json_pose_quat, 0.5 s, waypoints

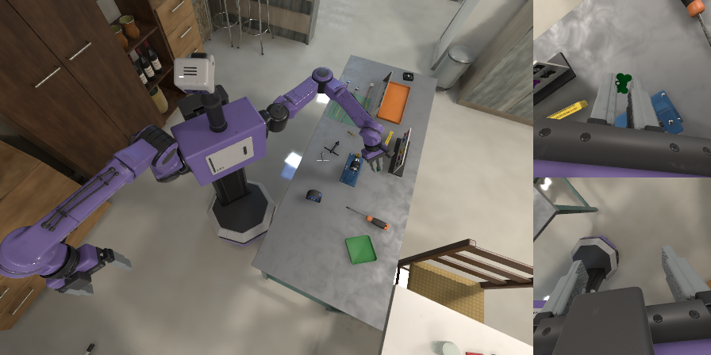R 412 -458 458, 20 9 -98, 9 -99 -7, 94. L 431 571 151, 47 17 -86, -10 -96 -25, 18. Base. Camera 660 -125 1119, -40 21 -89, 49 87 -1
{"right": {"position": [0.412, -0.458, 0.458], "rotation": [0.039, -0.993, -0.040, -0.100], "gripper": 0.094}, "left": {"position": [0.431, 0.571, 0.151], "rotation": [0.109, -0.962, 0.080, -0.237], "gripper": 0.018}, "base": [0.000, 0.000, 0.000]}

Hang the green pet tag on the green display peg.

{"left": {"position": [0.376, 0.706, 0.124], "rotation": [0.327, -0.861, 0.247, -0.300], "gripper": 0.017}}
